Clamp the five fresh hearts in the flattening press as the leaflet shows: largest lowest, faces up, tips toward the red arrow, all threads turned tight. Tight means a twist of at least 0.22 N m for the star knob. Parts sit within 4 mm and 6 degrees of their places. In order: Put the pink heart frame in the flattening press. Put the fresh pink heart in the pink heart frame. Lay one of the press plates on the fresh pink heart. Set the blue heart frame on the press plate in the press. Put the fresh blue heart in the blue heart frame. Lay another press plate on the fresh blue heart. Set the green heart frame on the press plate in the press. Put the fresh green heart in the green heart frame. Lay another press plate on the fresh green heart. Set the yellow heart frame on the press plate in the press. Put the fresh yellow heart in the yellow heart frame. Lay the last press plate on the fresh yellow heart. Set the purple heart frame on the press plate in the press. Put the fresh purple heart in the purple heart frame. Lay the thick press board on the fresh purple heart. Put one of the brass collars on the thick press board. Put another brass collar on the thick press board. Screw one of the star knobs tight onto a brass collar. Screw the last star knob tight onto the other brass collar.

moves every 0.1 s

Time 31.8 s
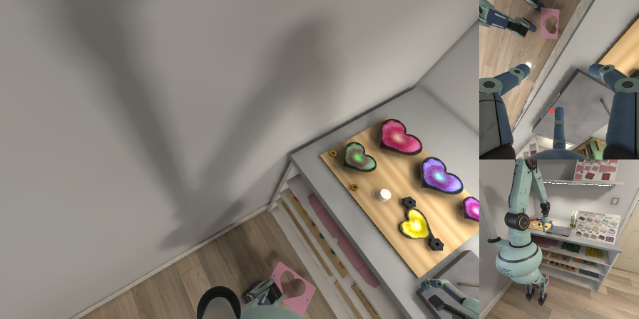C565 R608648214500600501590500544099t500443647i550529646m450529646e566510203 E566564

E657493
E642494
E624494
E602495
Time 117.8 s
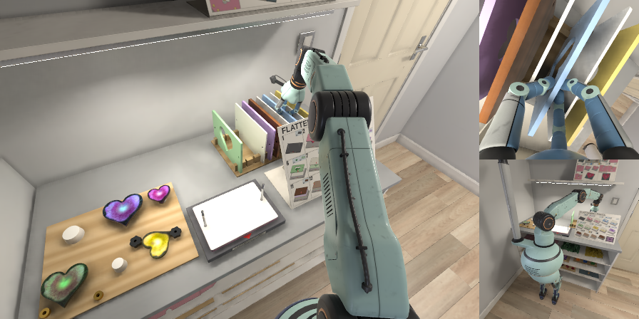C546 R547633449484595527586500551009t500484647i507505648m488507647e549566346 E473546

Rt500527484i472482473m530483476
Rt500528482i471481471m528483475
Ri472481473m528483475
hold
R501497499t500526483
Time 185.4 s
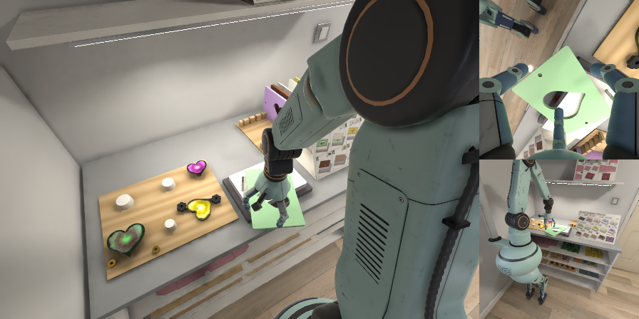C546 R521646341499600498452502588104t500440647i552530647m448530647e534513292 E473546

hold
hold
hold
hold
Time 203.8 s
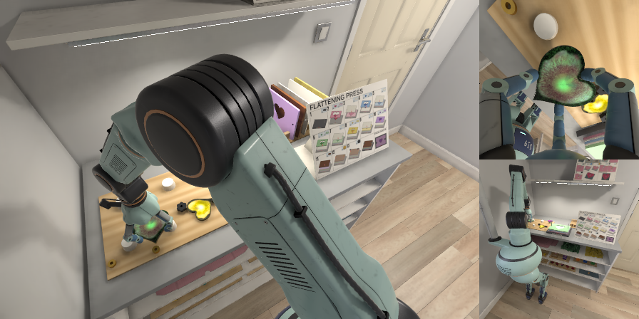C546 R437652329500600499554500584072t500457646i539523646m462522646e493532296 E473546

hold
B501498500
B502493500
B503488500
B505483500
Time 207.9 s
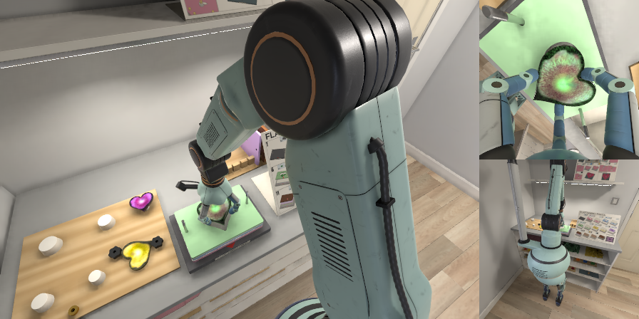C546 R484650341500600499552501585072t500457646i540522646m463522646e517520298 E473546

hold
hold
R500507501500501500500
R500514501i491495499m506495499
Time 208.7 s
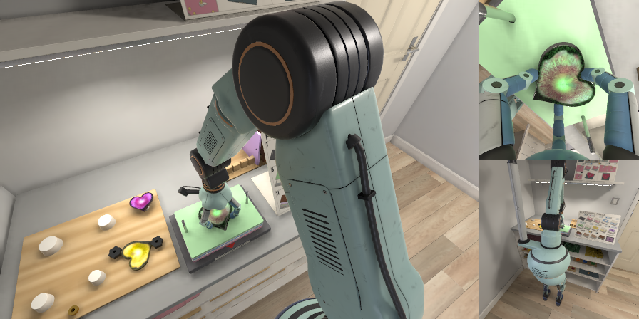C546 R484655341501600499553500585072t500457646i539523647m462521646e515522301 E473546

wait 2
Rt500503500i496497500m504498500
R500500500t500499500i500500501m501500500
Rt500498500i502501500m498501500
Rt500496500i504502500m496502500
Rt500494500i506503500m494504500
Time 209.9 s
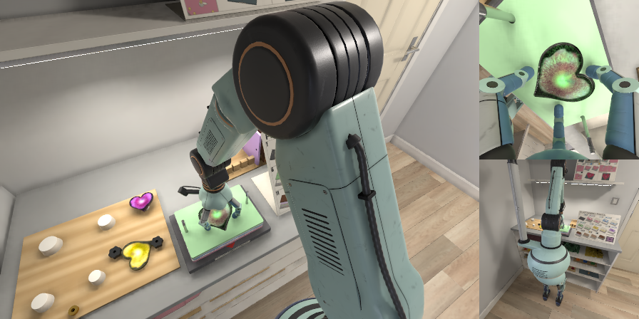C546 R484655341501600499553500585087t500449647i546527647m456525647e515522301 E473546

hold
hold
R500487502500501500500t500512500i491495500m510495500
R501474508501504500500i490494500
R505466522503510500500t500512500i490494500m511494500
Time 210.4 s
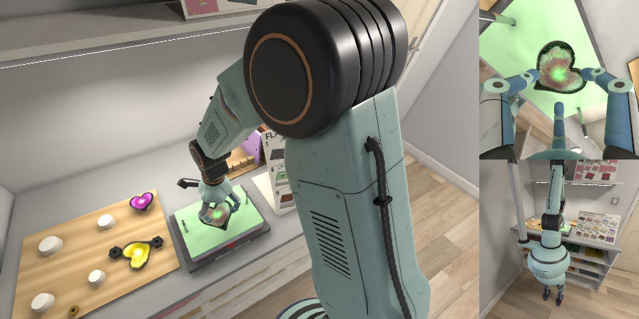C546 R484648344501600501557499582068t500459647i538522647m463521647e517520299 E473546

R508463535504516499500t500512500i489494500m511494500
R509460544504520499500t500512500i489494500m511494500
R509461546504521499500t500512500i489494500m511494500
R510462547505519498500i489494500m510494500
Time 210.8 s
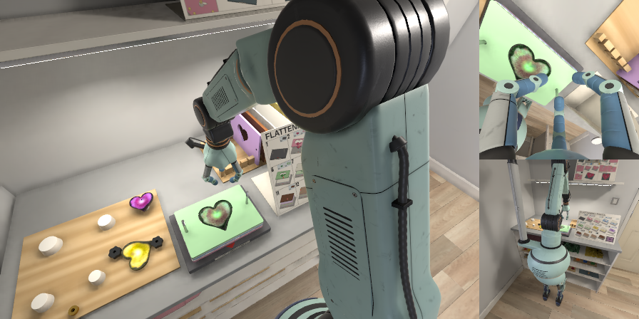C546 R488631363503600506579494562041t500473647i526515647m475514647e522518297 E473546

R512463547505516498500t500505500i495497500m505497500
R514466548504510498500t500504500i495497500m505497500
R518469549504503498500t500504499i496498498m504498498
R523474549503494497500t500507498i492495497m508495497
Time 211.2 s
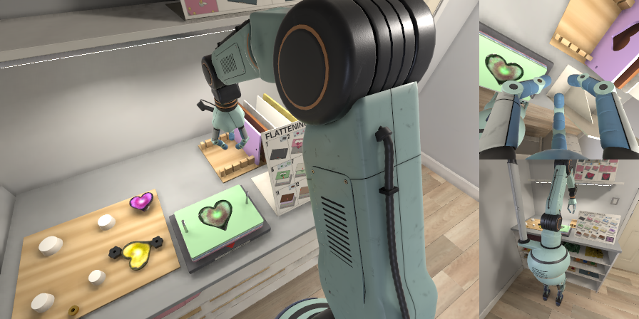C546 R494617382506599511585489551030t500477647i520512647m480511647e524520303 E473546

R528479549501485496500t500501500i499499500m501500500
R532487549500478496500
R534495547500476498500t500497501
R537502546500485501500
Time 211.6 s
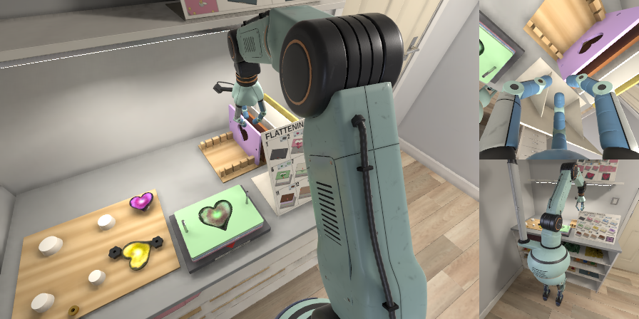C546 R510611406506599513564487575027t500479646i519511647m482511647e527527315 E473546

R540508545500497504500m499500500
R540517543501511508500
R538522540501522511500
R531520531501523510500
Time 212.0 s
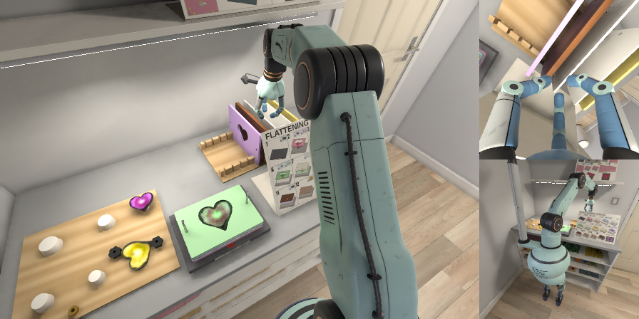C546 R527618424496599512579496561027t500478647i519511647m481511647e535540330 E473546

R522515521501518507500
R511508510501510504500
R503503503
hold
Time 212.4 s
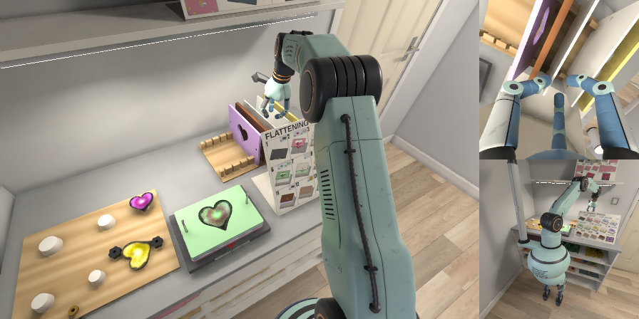C546 R531621428492599514586500551027t500478647i519511647m481511647e539545334 E473546

R499500500500500500500
hold
hold
R494504506
R489509512500499499500
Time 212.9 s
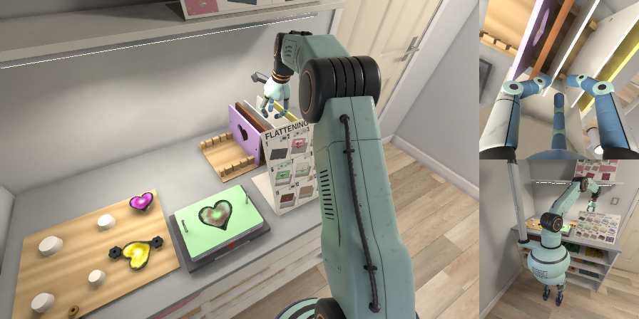C546 R530622430492599514586500551027t500478647i519511647m481511647e539546335 E473546

R488514515
R489515516
R491515515
R491515515501500500500
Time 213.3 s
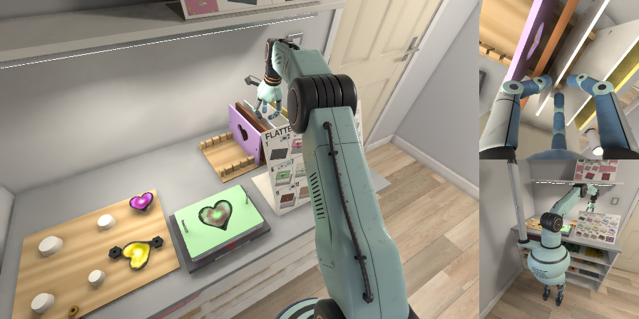C546 R525628436493599513586499551027t500478647i519511647m481511647e536557342 E473546

R492515514
R493512512
R496507507
hold
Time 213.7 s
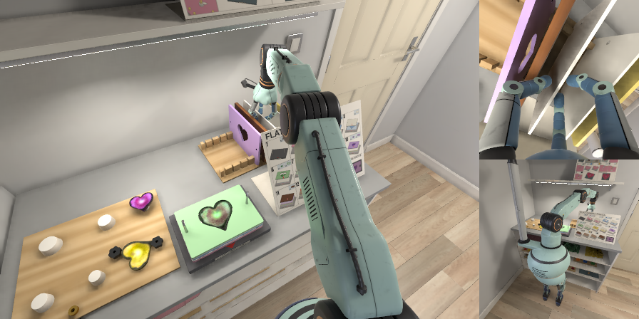C546 R522633441493599514586499551027t500478646i519511647m481511647e535567346 E473546

hold
hold
Rt500504500i495498500m504498500
hold
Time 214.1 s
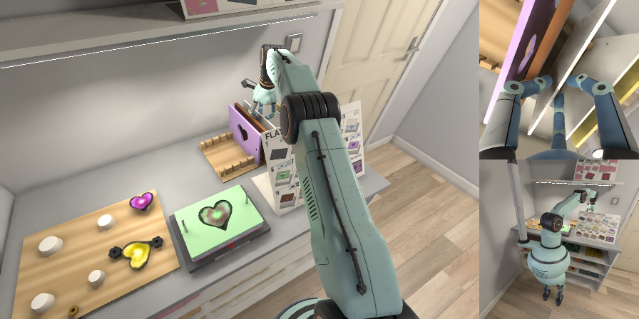C546 R522633441493599514586499551024t500480646i517510647m482510647e535567346 E473546

Rt500505500i495497500m504498500
Rt500504500i495497500m504497500
Rt500504500i495497500m504497500
Rt500504500i495497500m504497500
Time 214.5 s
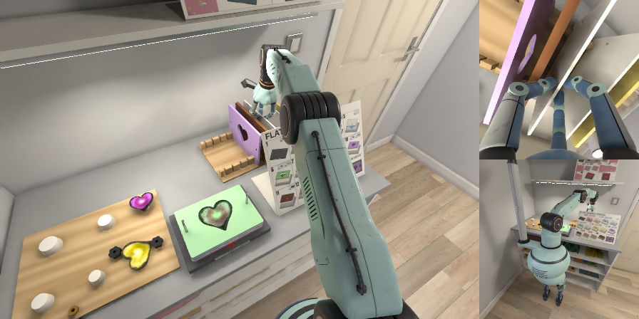C546 R522633441493599514586499551012t500485646i512507647m487507647e535567346 E473546

Rt500504500i495497500m505498500
Rt500504500i495497500m505498500
Rt500499500i495497499m505497500
Rt500501500m501499500
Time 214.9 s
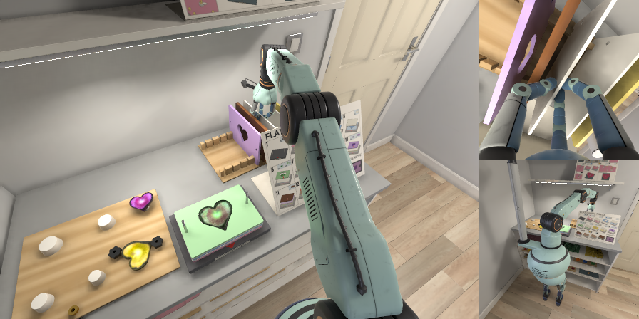C546 R522633441493599514586499551006t500486647i508505648m492505647e535567346 E473546

Rt500511494i487491491m512492492
Rt500522487i477486481m523486481
Rt500528481i470481471m530482472
Rt500527482i472482473m528483474
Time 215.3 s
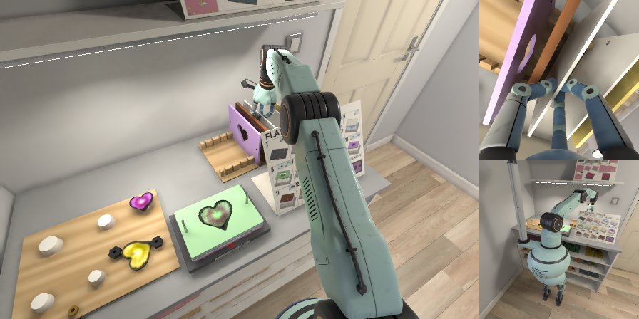C546 R522633441493599514586499551000t500489645i505504645m494504645e535567346 E473546

R500498499t500526483i473482474m528483474
R502494496501500501500
R504489493502500501500
R507481488504500502500
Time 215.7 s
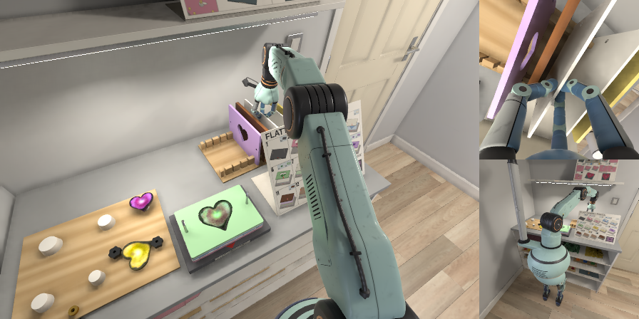C546 R523630439492598516586499551000t500490645i505504645m494504645e536562343 E473546

R509474484505500503500
R510470482505500503500
R510468484506500503500
R508464487507500504500i474481475
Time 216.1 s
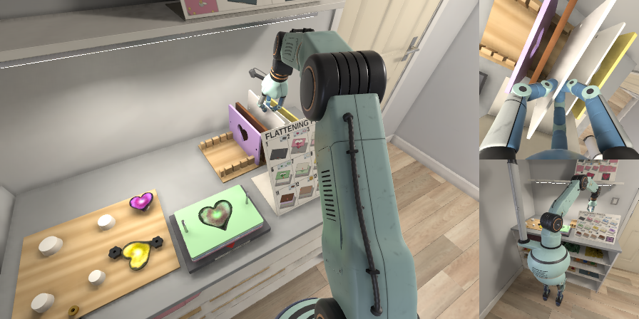C546 R527619433487596524586498551000t500490645i505504645m494504645e539543332 E473546

R506460488507500505500
R507458487506500504500
R508459486506500504500
R509459485506500504500
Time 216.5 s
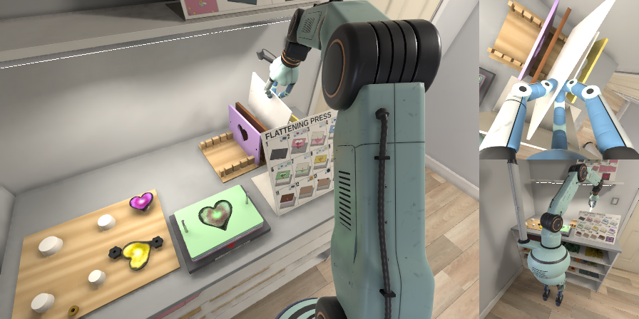C546 R530601427481592534586499551000t500490645i505504645m494504645e542530320 E473546

R510460484506500505500
R508463486503503508500
R506467490498507511500
R504475496494510515500i474480475
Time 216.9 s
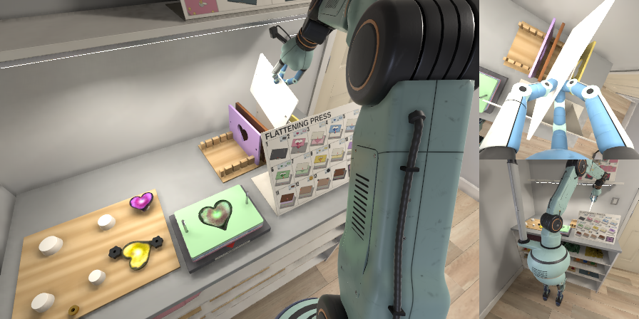C546 R533583422471588538589510544000t500489645i505504645m494504645e544522311 E473546

R502482500491512517500
R501486501491513518500
R501487500492513518500
R501489499495510515500t499525483i471482473
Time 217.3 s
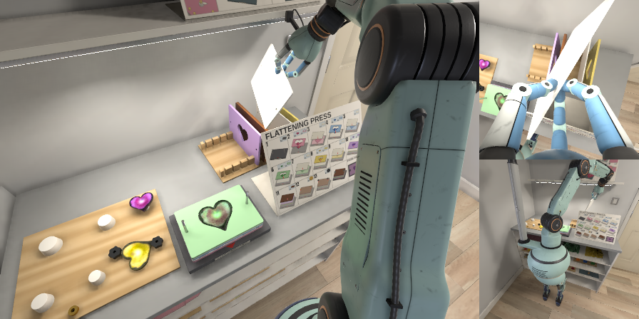C546 R533577421456583535589538524000t500489645i505504645m495504645e548524313 E473546

R501493500497507511500t499525483
R501496500498504506500t500525484
hold
hold
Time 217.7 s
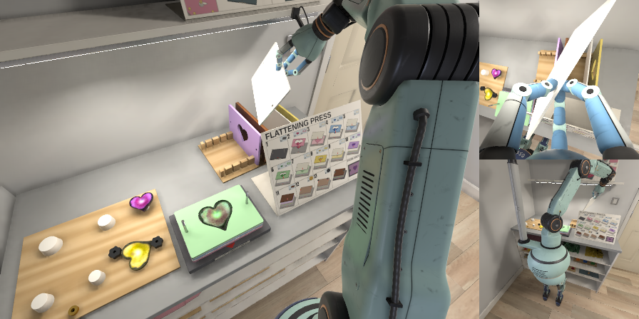C546 R533575421451580535587545519000t500490645i505504645m494504645e550524313 E473546

hold
hold
B499501500
B498504500
B497508500
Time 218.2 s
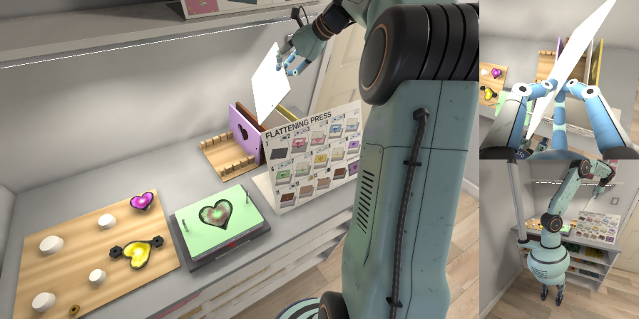C546 R533576421451580535587545519000t500490645i505504645m494504645e550524314 E473546

B495512500
B494516500
B492520500
B490523500
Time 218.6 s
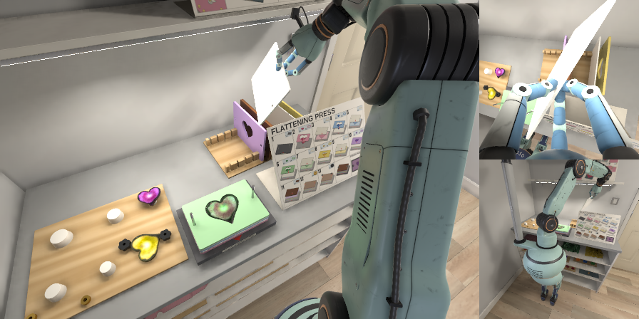C546 R533576421451580535587545519000t500490645i505504645m494504645e549524313 E473546

B489526500
B488528500
B487531501
B486533501
